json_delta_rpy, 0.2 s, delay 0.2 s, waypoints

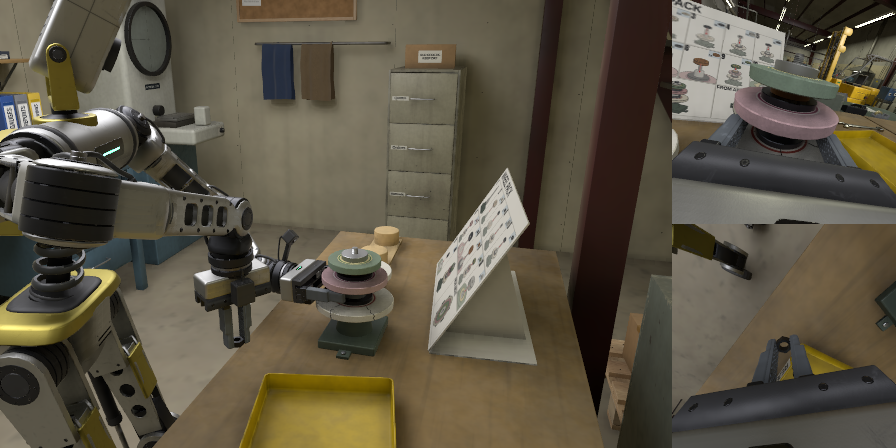R 357 -182 89, 0 0 -100, 79 61 0, 18. L 543 -22 104, 91 -41 5, -41 -91 0, 86. Base. Camera 530 -950 544, -1 95 -32, 100 1 -1

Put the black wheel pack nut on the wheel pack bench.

{"right": {"position": {"x": -0.9, "y": 0.1, "z": -67.4}, "rotation": {"roll": 0.0, "pitch": 0.0, "yaw": -6.5}, "grip": 0.29}, "left": {"position": {"x": 6.6, "y": -2.5, "z": 6.9}, "rotation": {"roll": 0.2, "pitch": 0.0, "yaw": 0.2}, "grip": 0.36}, "base": {"forward": 0.3, "left": 0.1, "turn_left": 0.0}}
